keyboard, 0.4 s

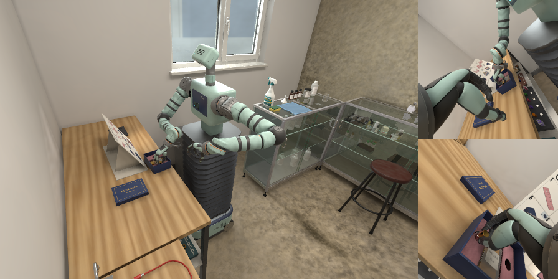R -270 812 1050, -7 100 -5, -81 -8 -58, 8, tips 13 29 104, 18 52 105, 3 48 104. L -43 633 883, -27 94 21, 74 34 -58, 33, tips 12 0 104, 16 -27 85, 1 -64 103. Base. Camera 864, 2 51 86, 100 -5 0

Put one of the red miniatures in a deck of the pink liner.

R> z6 thumb -1 -8 1 index 1 8 1 middle 0 4 1 L> x1
